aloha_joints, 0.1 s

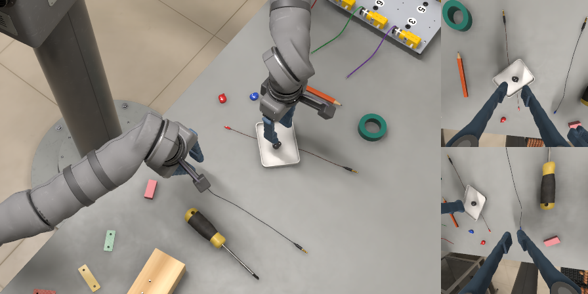R joints 46 50 -51 120 106 -103 101, 452 -165 89, 7 34 -94, -17 -92 -34, 13. L joints 91 10 -105 75 -113 90 -153, 575 -6 83, 1 0 -100, -19 -98 0, 33. Camera 772 -639 1341, -20 38 -90, 88 48 0
[1.580, 0.166, -1.830, 1.305, -1.965, 1.577, -2.668, 0.26, 0.797, 0.878, -0.897, 2.094, 1.855, -1.796, 1.757, 0.10]

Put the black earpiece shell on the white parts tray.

[1.623, 0.170, -1.820, 1.314, -1.944, 1.617, -2.688, 0.26, 0.801, 0.915, -0.881, 2.105, 1.893, -1.797, 1.740, 0.10]
